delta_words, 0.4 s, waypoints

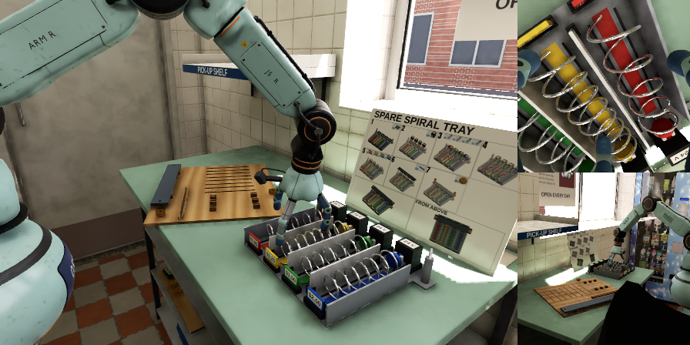R 80 372 662, -10 98 18, 50 -11 86, 125, tips 0 -71 147, 61 35 147, -61 35 147. Base. Camera 451, 0 35 94, 100 0 0

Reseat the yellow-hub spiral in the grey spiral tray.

R left 1 down 11 away 3 tipaway 0 close 1t500500500i500500500m500501500 B501500500
